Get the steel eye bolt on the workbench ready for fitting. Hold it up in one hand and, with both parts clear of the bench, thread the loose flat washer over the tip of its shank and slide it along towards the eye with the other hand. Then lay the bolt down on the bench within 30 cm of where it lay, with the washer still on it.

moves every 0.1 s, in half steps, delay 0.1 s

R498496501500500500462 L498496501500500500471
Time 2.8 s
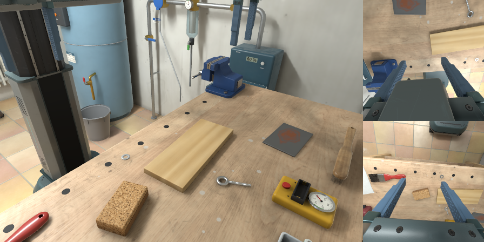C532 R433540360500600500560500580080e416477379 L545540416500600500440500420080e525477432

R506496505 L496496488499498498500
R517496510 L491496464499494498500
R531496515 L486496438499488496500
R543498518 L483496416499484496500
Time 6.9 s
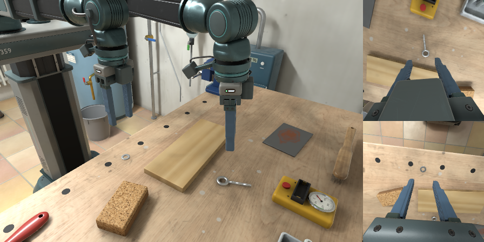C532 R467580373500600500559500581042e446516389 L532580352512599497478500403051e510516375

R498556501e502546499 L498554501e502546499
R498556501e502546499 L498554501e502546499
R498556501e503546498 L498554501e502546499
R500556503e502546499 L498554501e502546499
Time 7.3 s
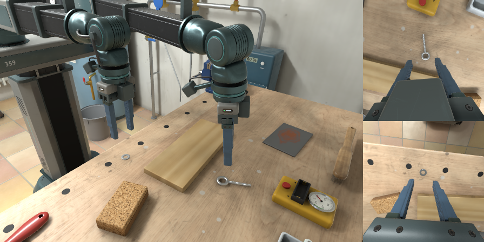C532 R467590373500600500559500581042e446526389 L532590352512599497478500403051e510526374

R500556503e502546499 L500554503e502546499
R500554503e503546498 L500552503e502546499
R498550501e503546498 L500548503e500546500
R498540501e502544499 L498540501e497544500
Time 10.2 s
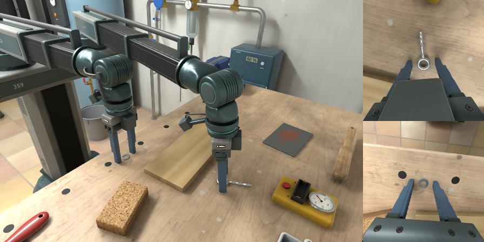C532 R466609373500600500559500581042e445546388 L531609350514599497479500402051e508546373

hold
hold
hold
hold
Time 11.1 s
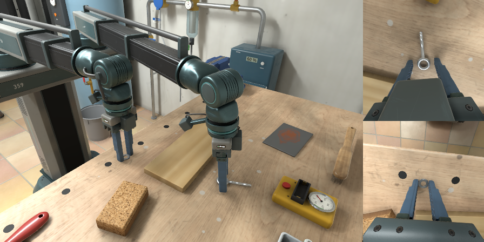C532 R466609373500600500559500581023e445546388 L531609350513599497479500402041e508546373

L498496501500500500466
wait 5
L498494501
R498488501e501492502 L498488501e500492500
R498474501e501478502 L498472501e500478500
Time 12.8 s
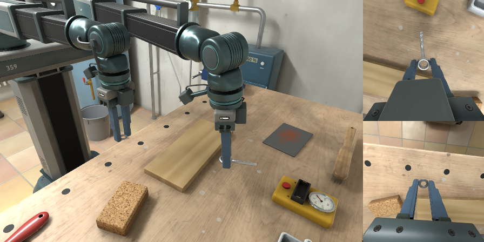C532 R466591373500600500559500581022e445529388 L531591350514599497479500402030e508529374

R498482501
hold
hold
hold
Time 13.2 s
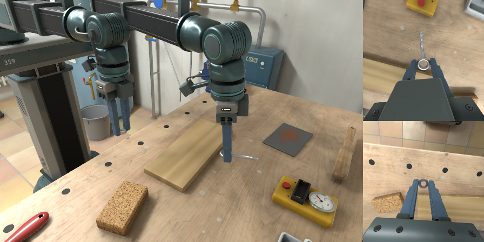C532 R466588373500600500559500581022e445525388 L531587350513599497479500402030e508525373

hold
R510496493505512496500 L498496504497516502500
R524496482513526490500 L494498505495532506500
R537494470520540487500 L492496506490550510500
R545488464528548487500 L490496507488562511500
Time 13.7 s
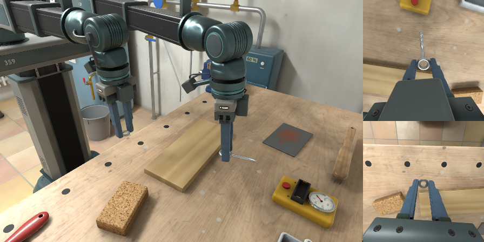C532 R470588371505600506568493573022e446525384 L530588351510599493465497406030e509525375

R549484462533552488500 L490492510486568511500
R549480462534552489500 L489490508482568509500
R549474462536552491500 L489486508479568505500
R550470460538550494500 L489484508478570504500
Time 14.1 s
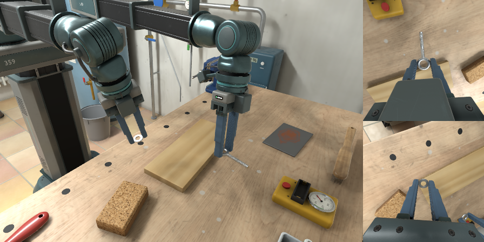C532 R480585362518595525588473539022e449525367 L529587352496598480426484435030e514525383

R550466460540548498500 L488482507476568501500
R550462460542548499500 L489478508473566500500
R549456459543548501500 L489476508470566497500
R549452462545544504500 L489474508469566495500
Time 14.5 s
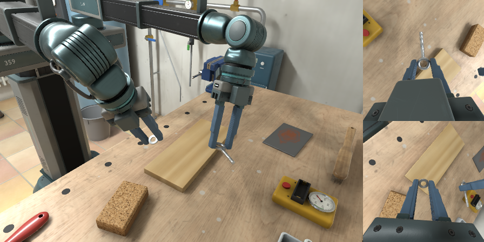C532 R491579353532585542594466497022e453525348 L526584353483593468405476480030e519525392

R550450460546542506500 L489472508467564492500
R550446460549540509500 L489470508464562492500
R549442462550538510500 L489466508463560490500
R547440463550536510500 L488466507462558489500
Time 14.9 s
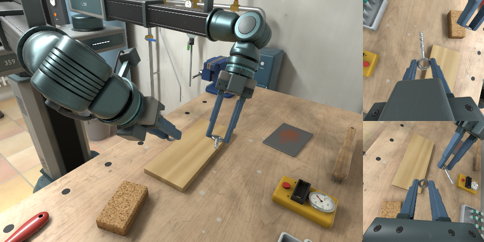C532 R501569344543569558589479459022e457525330 L524579355471585457406482529030e524525400

R541446468543528511500 L490468507466548488500
R529456476533520508500 L493474508473534490500
R516472488518510504500 L495482504484520495500
R504486499507504502500
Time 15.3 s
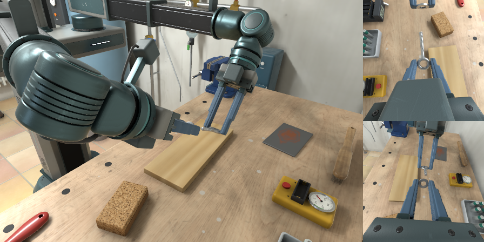C532 R509560338550555567580499440022e461525317 L523574356462578449419499559030e528525405

hold
hold
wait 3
L498494504
hold
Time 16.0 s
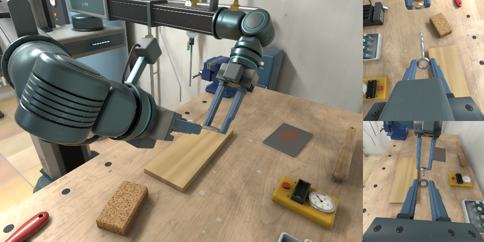C532 R509560338550554567580501440022e461525316 L523574356462577449420500560030e528525406

hold
hold
R507496512 L498494501498500501500
R512498523498500501500 L498492501
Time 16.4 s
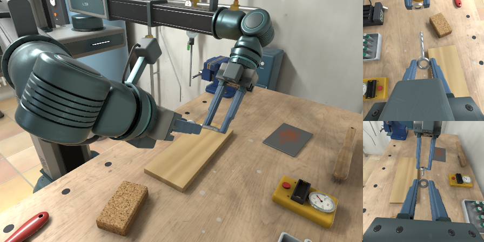C532 R509560338550554567580501440022e461525316 L522574356461577449420499560030e528525406

R516500528 L500490503497500502500
R513500525496502501500 L498488504497500502500
R513500520 L497490502497500502500
R510500517497500502500 L498490501
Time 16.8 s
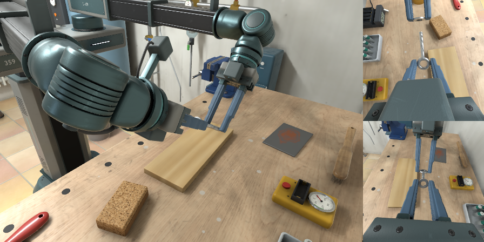C532 R513561343550556566580500439022e464525320 L522573356460575448420499560030e529525407

R507500512 L501492502498500501500
R504498509 L500492503
hold
hold
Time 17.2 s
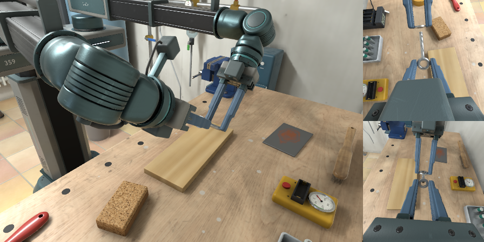C532 R514561345549557566580500440022e466525323 L522572356459574447420499560030e529525407

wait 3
R500496503
R502496509 L498492501498500501500
R504498512498500501500
R506498511 L498492501498498501500
